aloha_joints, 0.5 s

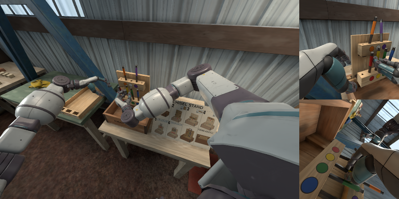R joints 85 44 -112 118 -27 -91 22, 696 -206 248, 70 -72 2, 72 70 -1, 8, tips 22 44 153, 29 72 155, 6 72 154. L joints 73 19 -56 59 114 -60 -34, 810 -77 259, -30 -56 -77, -53 77 -36, 69, tips 21 -13 153, 30 -102 154, 6 -103 154. Torso joints 551. Base. Head -32 44. Camera 122 -44 735, 61 -38 -69, -53 -85 0
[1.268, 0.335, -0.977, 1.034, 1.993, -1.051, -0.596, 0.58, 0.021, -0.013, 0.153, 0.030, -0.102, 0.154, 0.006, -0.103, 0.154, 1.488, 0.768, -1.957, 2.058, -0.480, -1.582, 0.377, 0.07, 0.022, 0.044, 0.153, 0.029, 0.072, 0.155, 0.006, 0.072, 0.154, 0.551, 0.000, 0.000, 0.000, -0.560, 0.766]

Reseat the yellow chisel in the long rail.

[1.267, 0.335, -0.977, 1.033, 1.993, -1.051, -0.597, 0.58, 0.021, -0.013, 0.153, 0.030, -0.102, 0.154, 0.006, -0.103, 0.154, 1.482, 0.759, -1.954, 2.048, -0.475, -1.589, 0.371, 0.09, 0.022, 0.043, 0.153, 0.029, 0.073, 0.155, 0.006, 0.073, 0.154, 0.551, 0.000, 0.000, 0.000, -0.560, 0.766]
